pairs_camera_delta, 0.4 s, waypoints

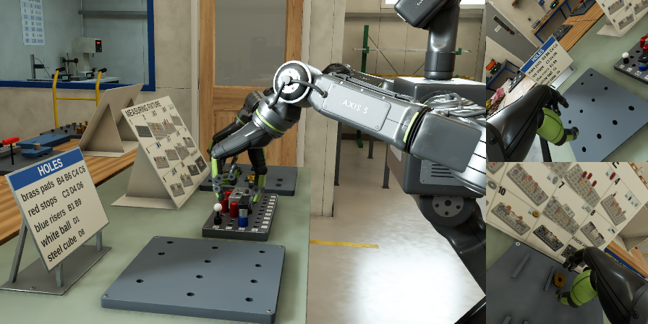R -62 -1 1579, -2 97 22, -97 -7 24, 46, tips 15 16 124, 24 77 125, 6 77 126, -10 40 66, -21 39 59. L -10 58 832, -2 98 22, 95 9 -31, 28, tips 15 -17 124, 15 -77 125, 6 -43 75, -10 -40 66, -22 -39 60. Base. Camera 399, 2 -97 -22

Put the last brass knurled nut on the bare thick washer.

R: position x=+0 y=+4 z=+3 rotation rx=+0.1 ry=+0.1 rz=+0.2 grip=+1 thumb thumb_x=+0 thumb_y=+0 thumb_z=+0 index index_x=+0 index_y=+0 index_z=+0 middle middle_x=-1 middle_y=-1 middle_z=+0 ring ring_x=+0 ring_y=+0 ring_z=+0 little little_x=+0 little_y=+0 little_z=-1 | L: position x=+0 y=+0 z=+0 thumb thumb_x=+0 thumb_y=+0 thumb_z=+0 index index_x=+0 index_y=-1 index_z=+0 middle middle_x=+0 middle_y=+0 middle_z=+0 ring ring_x=+0 ring_y=+0 ring_z=+0 little little_x=+0 little_y=+0 little_z=+0 | base forward=+0 left=+0 turn_left=+0.0
